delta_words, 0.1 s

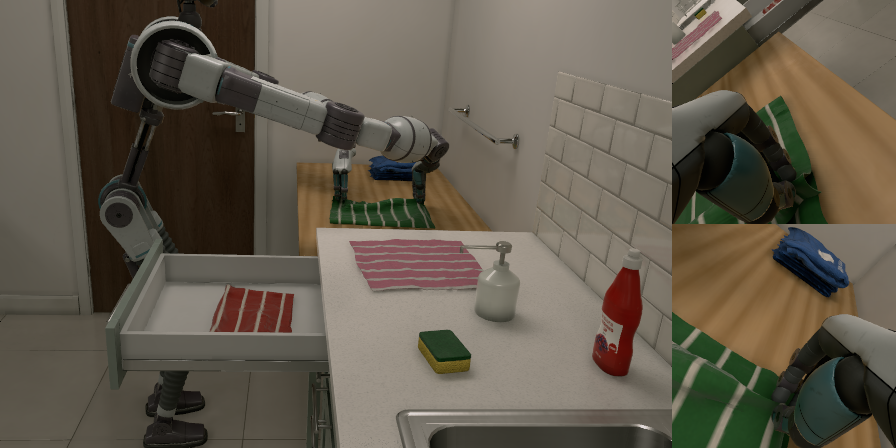R 332 653 2182, 4 100 0, 1 0 100, 0, tips 22 51 150, 30 70 153, 6 71 153. L 45 654 2184, 3 100 -1, 0 1 100, 0, tips 21 -51 151, 29 -68 153, 6 -70 153. Base. Camera 1503, 2 33 94, 100 -5 0

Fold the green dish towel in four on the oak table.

R near 1 tipaway 0 open 1t500503499i500498499m500500500 L left 1 near 1 tipaway 0t501497499i500503499m500500500 B500500500
